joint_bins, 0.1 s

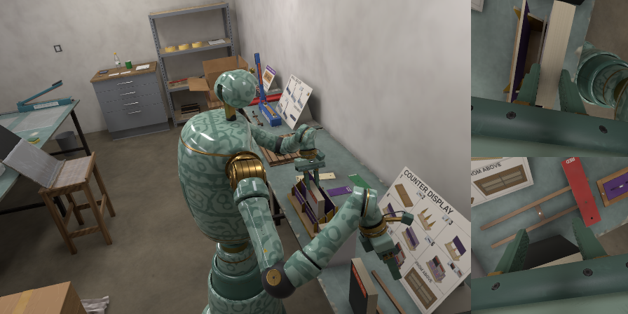R joints 1 59 29 122 105 -140 72, 381 -526 203, 30 -26 -92, -21 -96 21, 60. L joints 56 8 -58 117 111 -136 49, 349 -48 163, -1 -33 -94, -100 0 1, 26. Torso joints 339. Base. Camera -50 -1082 933, 9 87 -48, 98 -17 -13

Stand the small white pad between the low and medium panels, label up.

128 128 128 128 128 128 128 139 124 130 131 131 123 129 125 46 128 128 128 128
